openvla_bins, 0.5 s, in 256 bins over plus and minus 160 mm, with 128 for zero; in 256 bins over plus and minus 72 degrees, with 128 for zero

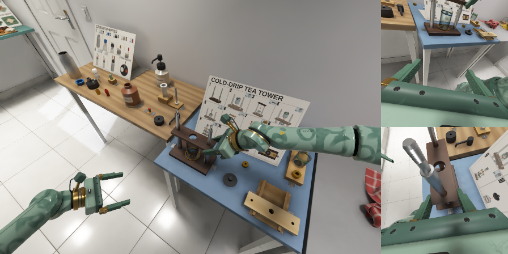R 78 75 629, -57 22 79, 53 -64 56, 57. L -255 229 606, 81 -2 59, 47 62 -62, 110. Base. Head 2 48. Camera 660, 0 -67 -74

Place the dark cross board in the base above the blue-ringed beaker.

129 134 134 128 128 128 110 128 128 128 128 128 128 255 128 128 128 128 128
